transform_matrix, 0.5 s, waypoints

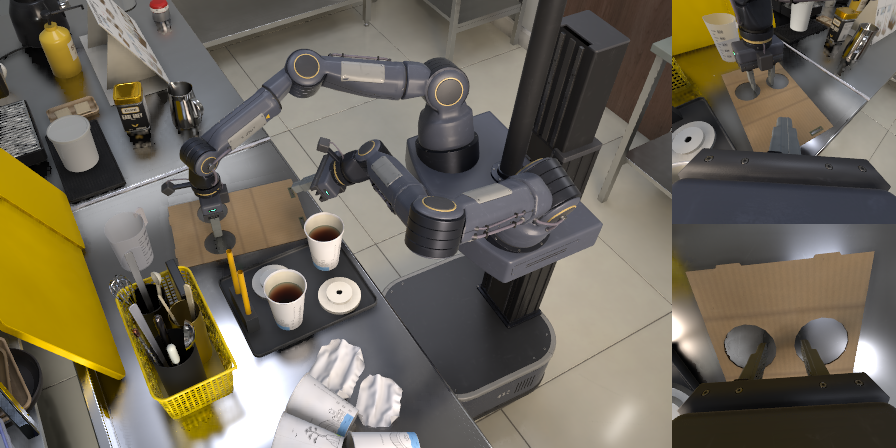R 668 -225 816, 0 0 -100, -14 -99 0, 48. L 472 -148 929, 62 -54 -57, -65 -76 0, 0. Base. Camera 831 863 2009, -27 -60 -75, -90 43 -2
right matrix: 0.990 -0.141 0.001 0.668 -0.141 -0.990 0.003 -0.225 0.001 -0.003 -1.000 0.816; gripper: 0.048
left matrix: 0.434 -0.655 0.619 0.472 -0.374 -0.756 -0.537 -0.148 0.819 0.002 -0.573 0.929; gripper: 0.000
base: 0.000 0.000 0.000

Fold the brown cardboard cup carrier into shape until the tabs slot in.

right matrix: 0.990 -0.142 0.002 0.668 -0.142 -0.990 0.002 -0.226 0.002 -0.003 -1.000 0.814
left matrix: 0.458 -0.603 0.653 0.465 -0.343 -0.798 -0.496 -0.155 0.820 0.003 -0.572 0.925
